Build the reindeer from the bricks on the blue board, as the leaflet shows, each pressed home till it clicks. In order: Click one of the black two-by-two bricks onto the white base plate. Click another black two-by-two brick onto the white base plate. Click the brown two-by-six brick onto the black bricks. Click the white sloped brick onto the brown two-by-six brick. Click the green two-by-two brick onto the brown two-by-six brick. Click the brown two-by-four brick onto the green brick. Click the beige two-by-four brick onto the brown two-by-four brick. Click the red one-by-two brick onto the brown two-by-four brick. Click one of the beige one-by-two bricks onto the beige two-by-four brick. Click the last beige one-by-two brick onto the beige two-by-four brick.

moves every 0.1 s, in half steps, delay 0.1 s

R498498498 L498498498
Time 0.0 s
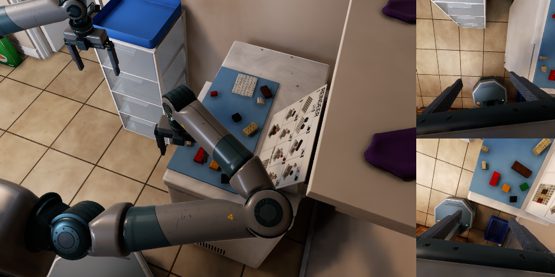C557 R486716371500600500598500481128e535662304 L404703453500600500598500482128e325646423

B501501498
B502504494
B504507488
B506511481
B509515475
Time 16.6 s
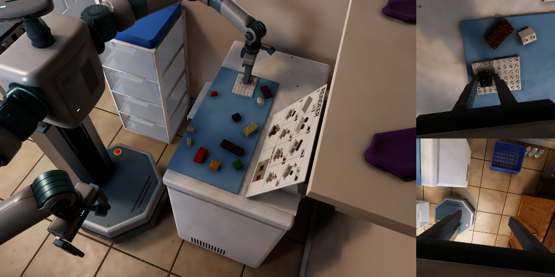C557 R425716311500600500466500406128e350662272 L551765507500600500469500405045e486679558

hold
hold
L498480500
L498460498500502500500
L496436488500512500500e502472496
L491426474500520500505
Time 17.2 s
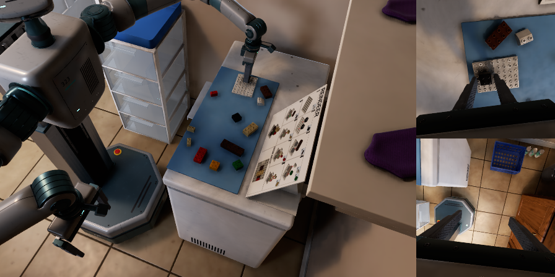C557 R425716311500600500466500406128e350662272 L551761506500600500468500405045e486679559

L484432452500528500500
L480450431500530500500
L473476407500534500500
L468498389500538500500
L464512377500542502500e546498433
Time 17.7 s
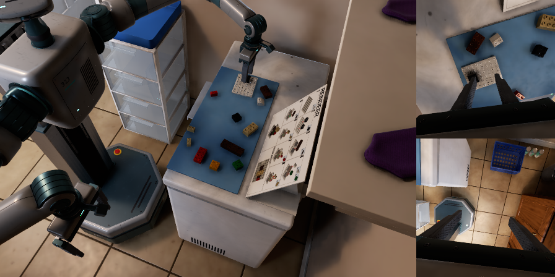C557 R425716311500600500466500406128e350662272 L548751493500600500449500414050e488674555

L464518373500542502500e546500429
L462518373500542500500e547504420
L462520373500542500500e545504417
L464518377498540500500
L468516387498538500500
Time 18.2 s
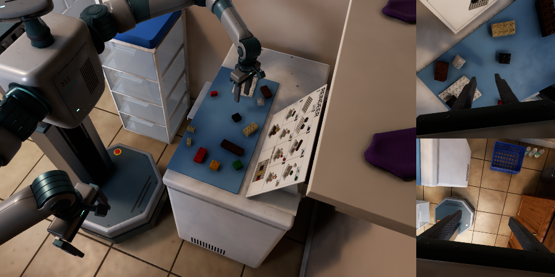C557 R425716311500600500466500406128e350662272 L541755466500600501425500434050e498674540

L473514409498530500500
L480510435498522500500
L487504464
L494500486
L498498498500502500500
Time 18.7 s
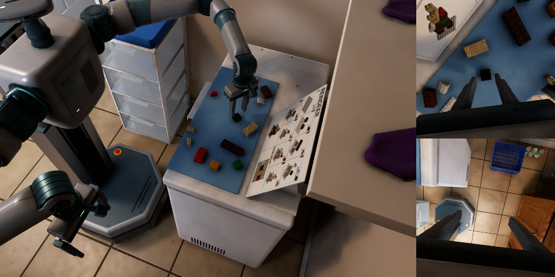C557 R425716311500600500466500406128e350662272 L536757449500600500414500449050e504675527

hold
hold
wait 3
L498498504
hold
hold
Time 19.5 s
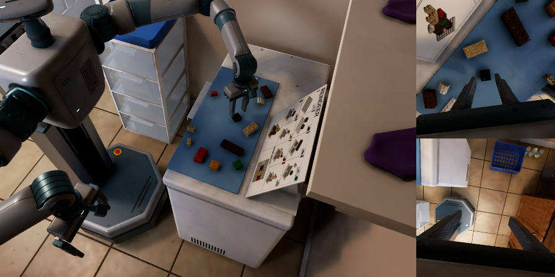C557 R425716311500600500466500406128e350662272 L536757449500600500414500449050e504675527

hold
L500510502
L500522502
L498534502
L498540502
L498538502
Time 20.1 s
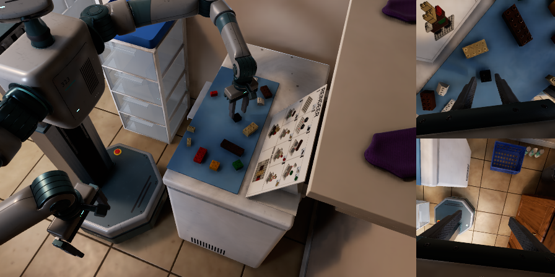C557 R425716311500600500466500406128e350662272 L536760449500600500414500449050e504677527

L498532502e502510496
L498518502e502504494
L498508502
hold
L500500502500498500460
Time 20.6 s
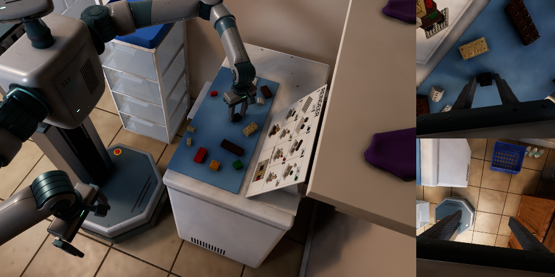C557 R425716311500600500466500406128e350662272 L536767450500600500414500449050e504679526

L500500502500498500460
L498498502500500500467
L498498502
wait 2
L500480502498496498500
L500460506498490498500
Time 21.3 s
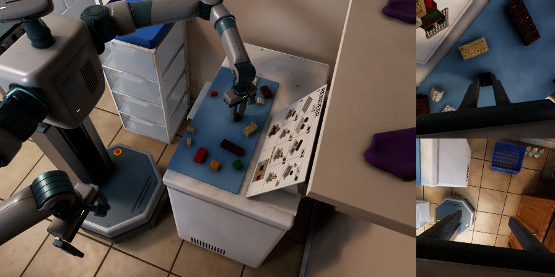C557 R425716311500600500466500406128e350662272 L536767450500600500414500449030e504679526

L503444522500482500500
L507442542500472500500
L514456572500460502500
L521474597500452500500
L528488621500444500500e464494575
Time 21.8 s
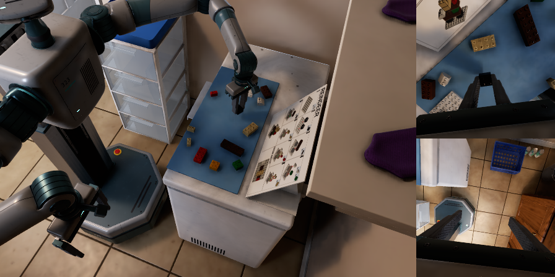C557 R424716311500600500466500406128e350662272 L538757455500600500423500436030e502675532

L530494633500442500500e459492579
L530494633500440500500
L526496625502444500500
L521496599502454500500
L514498574502468500500
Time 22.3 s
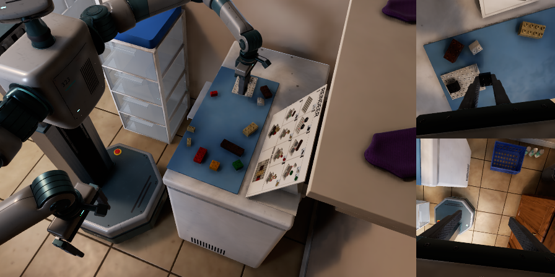C557 R425716311500600500466500406128e350663272 L544756482500600500456500410030e493674549

L507504542500482500500
L503510520
L500510504
L500508500
hold
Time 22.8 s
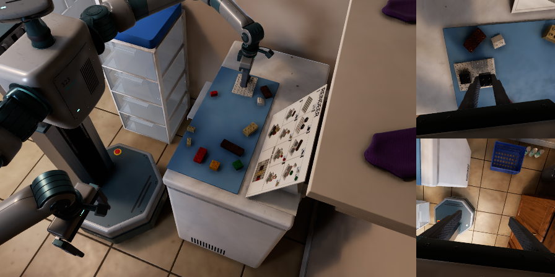C557 R425716311500600500466500406128e350662272 L546757492500600500470500405030e489676554

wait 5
L496498500
hold
hold
L498498500
hold
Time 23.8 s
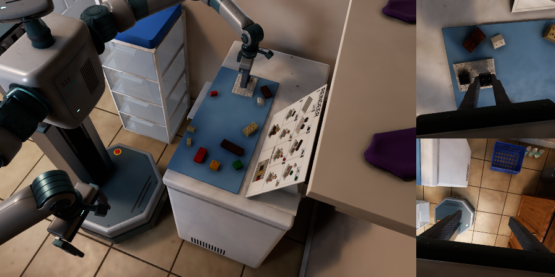C557 R425716311500600500466500406128e350662272 L546758491500600500470500405030e489676554

hold
L498510500
L498520500
L498528502
L498526502
L498520500
L500514500
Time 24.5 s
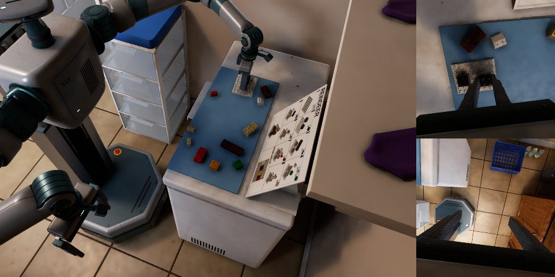C557 R425716311500600500466500406128e350662272 L546762491500600500470500405030e490678553

L498510500
L498508500
L498510500
L498512500
L498514502
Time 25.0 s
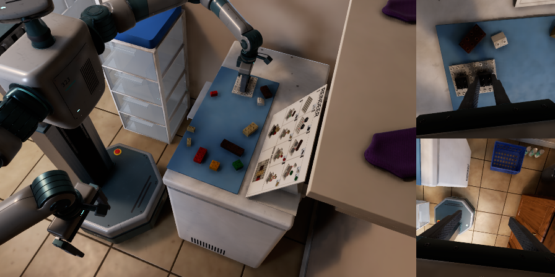C557 R425716311500600500466500406128e350662272 L546764491500600500470500405030e490679553

L498518502
hold
L498514502
hold
hold
L498508502
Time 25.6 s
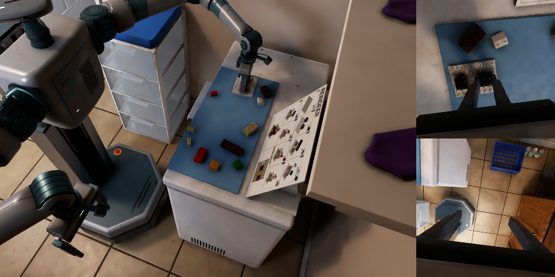C557 R424716311500600500466500406128e350662272 L546765491500600500470500405030e490679553

L498502502500500500515
L498500502
hold
hold
hold
hold
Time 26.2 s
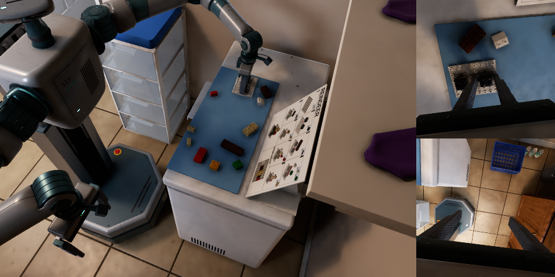C557 R425716311500600500466500406128e350662272 L546766491500600500470500405045e490680553

hold
hold
L498480500e502488498
L498460498e502478496
L496434488500502500500
L491422474500504500505
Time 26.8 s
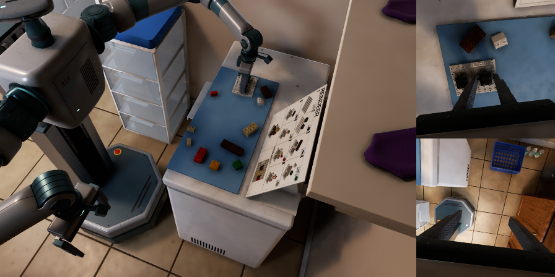C557 R425716311500600500466500406128e350662272 L546763491500600500470500405045e490678553

L488424450500508500500
L484440426500508500500
L477462403500510500500
L474480383500510500500e544484425
L472492373500510500500e547486412
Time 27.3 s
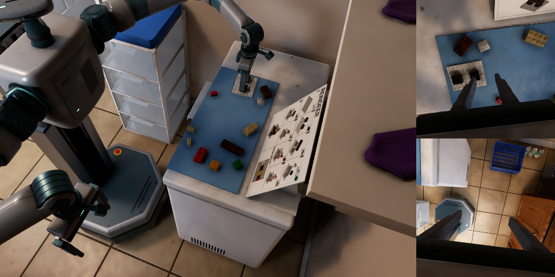C557 R425716311500600500466500406128e350662272 L544749480500600500465500406050e493673548

L470496371500510500500
L470500369500512500500
L470502369500512500500
L470508369498512500500e539502391
L470512371498510500500
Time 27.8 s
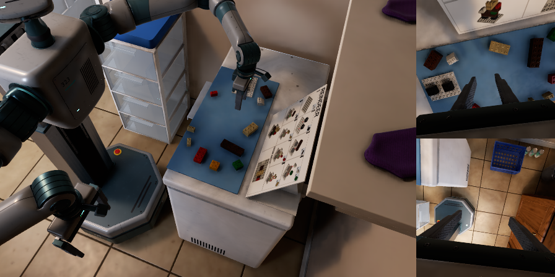C557 R425716311500600500466500406128e350662272 L538749452500600501457501410050e503671528

L470520373498510500500
L470524373498510500500
L472530379500510500500
L474532389500510500500e513520394
L479528413498508500500e507516416
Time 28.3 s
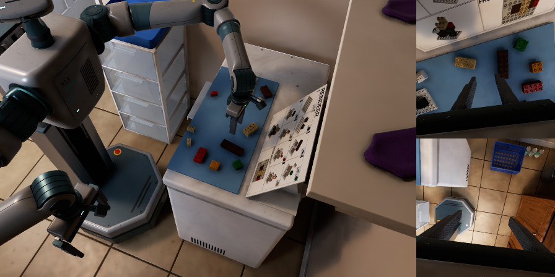C557 R425716311500600500466500406128e350662272 L532753424500600500451500413050e509673505

L486520438498506498500
L491510468
L496504488
hold
hold
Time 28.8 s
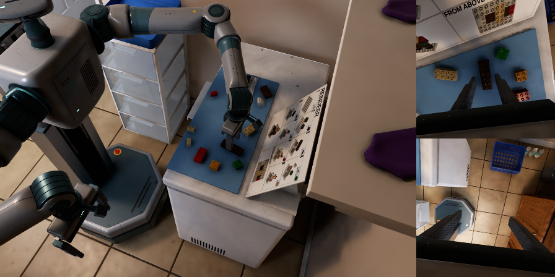C557 R424716311500600500466500406128e350662272 L530758410500600500447500415050e510675492

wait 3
L500498504
hold
hold
L498498504
hold
hold
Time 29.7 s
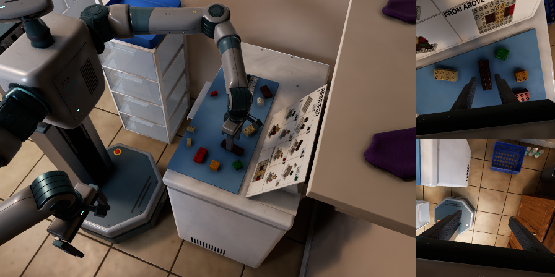C557 R424716311500600500466500406128e350662272 L530758411500600500447500415050e510675492

hold
L498510502
L498520502
L498534502
L500538502
L500538502
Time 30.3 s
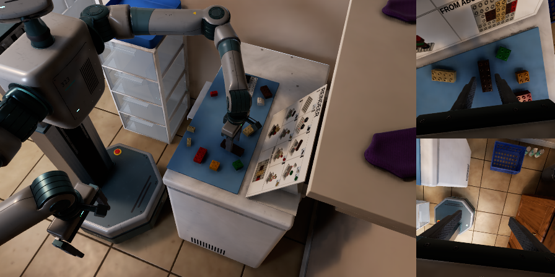C557 R424716311500600500466500406128e350662272 L530762411500600500447500415050e510677492

L500530502
L498518504
hold
L500500502
L500500502500500500460
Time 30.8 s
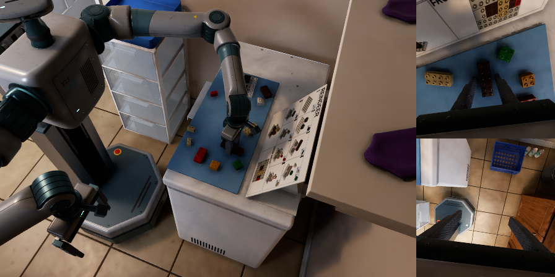C557 R425716311500600500466500406128e350662272 L530767411500600500447500415050e510681492

L500498502500500500460
L498498502500500500460
hold
L498498502500500500464
hold
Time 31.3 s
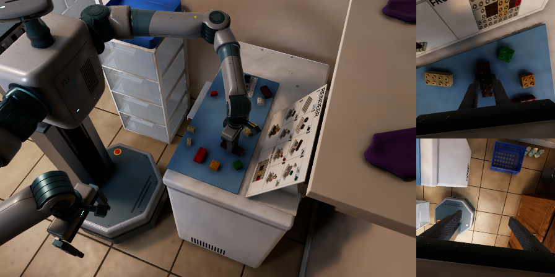C557 R424716311500600500466500406128e350662272 L530767411500600500447500415030e510681492

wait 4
L500480504498496500500
L500460508498490500500
L503444522500478500500e499466520
L505442542500466500500e499464532
L512456570500452500500e496474560
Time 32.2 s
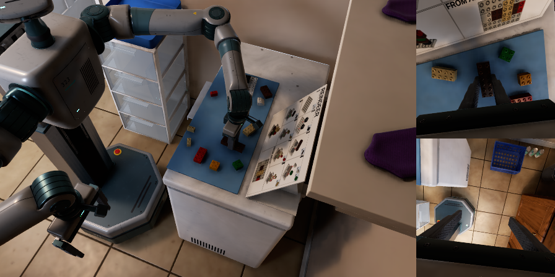C557 R425716311500600500466500406128e350662272 L530761412500600500454500411030e510678494

L519472597500442500500e493482580
L524488619500432502500e487492598
L528494633500426502500e481494607
L528496637500424502500
L526498637500424500500
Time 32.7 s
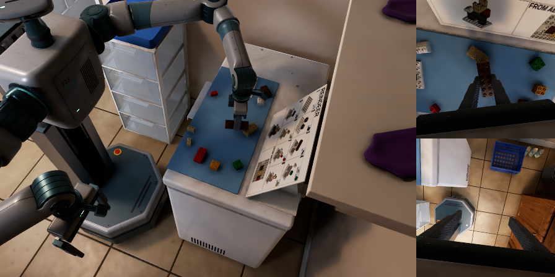C557 R425716311500600500466500406128e350662272 L535756435500600500499500400030e508674512

L528498637502424500500
L528498639502422500500e463500599
L528496639500422500500e461498593
L528496639500422500500e457498591
L528496637500424500500e457500583
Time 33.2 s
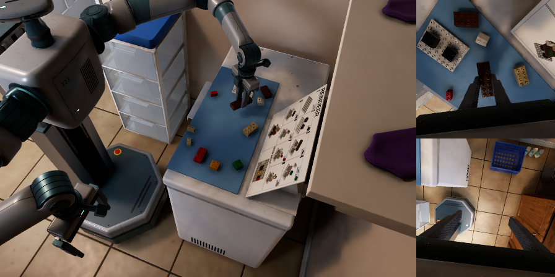C557 R425716311500600500466500406128e350662272 L541756464500600500554500416030e500674535

L528496637500424500500
L526498631502426500500
L524498623502430500500
L519498599502444500500
L514498574500460500500
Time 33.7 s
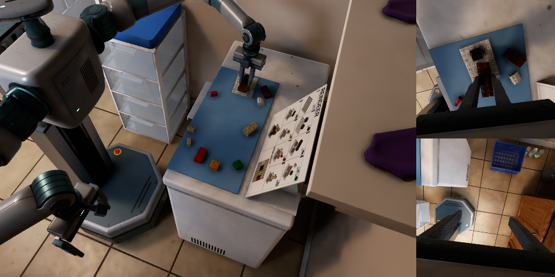C557 R425716311500600500466500406128e350662272 L547755492500600500590500457030e490674552

L507504542500478500500
L503510518
L500510504
L498508500
hold
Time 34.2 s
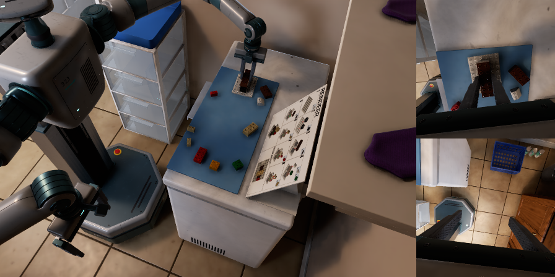C557 R425716311500600500466500406128e350662272 L549757499499600500595500470030e487676557

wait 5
L498498500
hold
hold
L498502498500498498500
L498504498
L498506498
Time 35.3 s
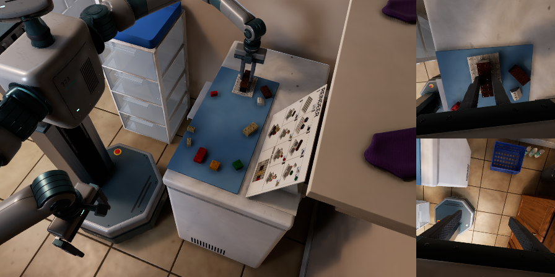C557 R425716311500600500466500406128e350662272 L549758499500600500595500470030e487676557

L498506500
L498506500
L498506500
L498508500e504496494
L498510500
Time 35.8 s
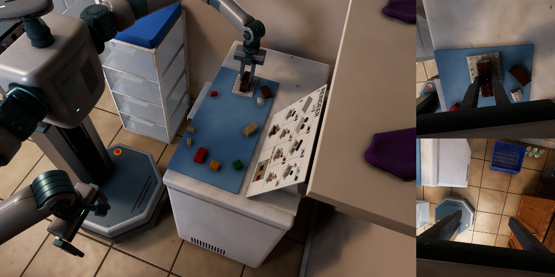C557 R425716311500600500466500406128e350662272 L549759499500600500596500470030e487677556

L498514500
L498518500
L498524500
L498528502
L498526502500500502500
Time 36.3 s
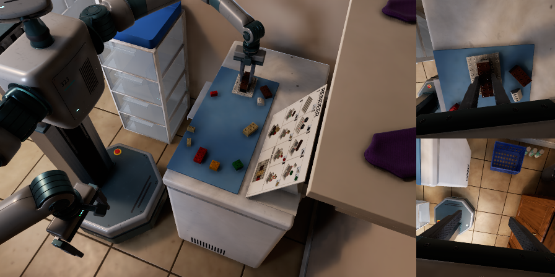C557 R424716311500600500466500406128e350662272 L549760499501600500596499470030e488676556

hold
hold
hold
L498512502
L498502502500500500515
L498500500
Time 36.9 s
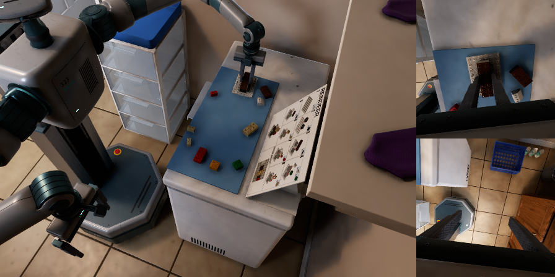C557 R424716311500600500466500406128e350662272 L549761499500600500596500470030e488676556

hold
hold
hold
hold
hold
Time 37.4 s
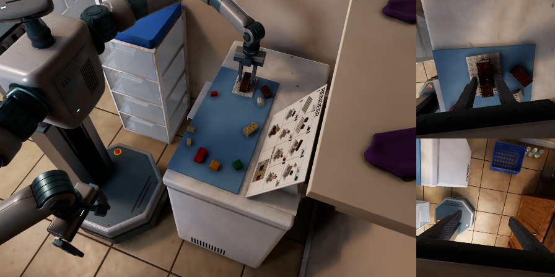C557 R424716311500600500466500406128e350662272 L549761498500600500596500470045e488676556

hold
hold
L498480502
L498460502500506500500
L498436500500526500500
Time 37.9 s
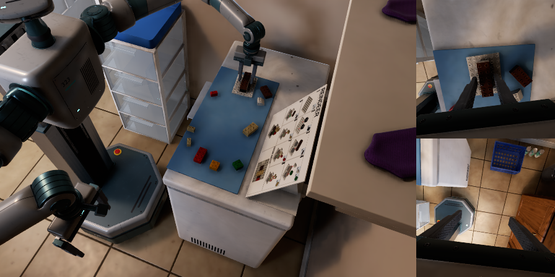C557 R425716311500600500466500406128e350662272 L549759499500600500595500470045e488676556

L500426496500546500505
L506428486500560500500
L515438474500564500500e519472471
L523460459500560500500
L528478449500558500500
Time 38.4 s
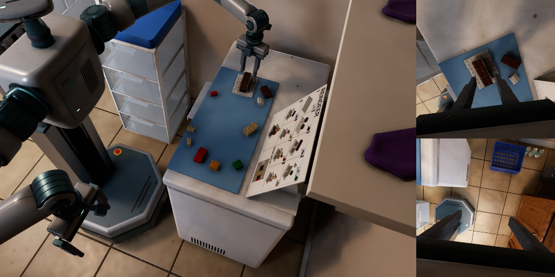C557 R424716311500600500466500406128e350662272 L550745496500600500579500438050e488671555

L532498439500562500500
L536512433500568500500
L538528429500574500500
L538540431500578500500
L536546435500576498500e540522425
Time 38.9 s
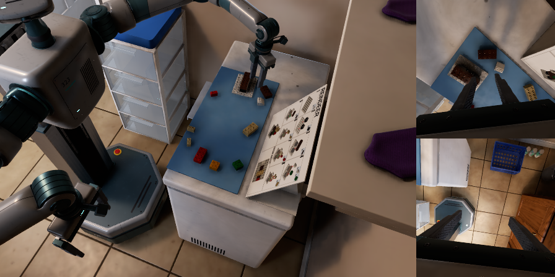C557 R425716311500600500466500406128e350662272 L558747482499600500540500408050e496671543

L530550445500572498500e532520433
L519546463500558498500e521524455
L509536482500542498500e513524472
L504522494e507514484
L500510500500510498500
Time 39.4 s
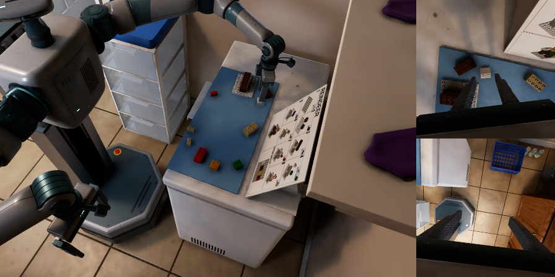C557 R425716311500600500466500406128e350662272 L564757473500600500496500400050e502676531

hold
hold
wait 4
L498500504
hold
hold
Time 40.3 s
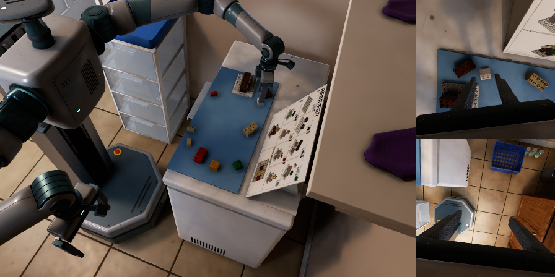C557 R425716311500600500466500406128e350663272 L564758473500600500494500400050e502676531

hold
L500508502
L500520502
L500532500
L498538500
L498538500
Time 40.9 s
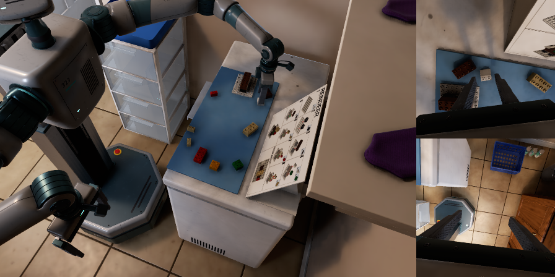C557 R425716311500600500466500406128e350663272 L564761473500600500494500400050e502678530

L498532502
L498518502
hold
hold
L498498500500500500460
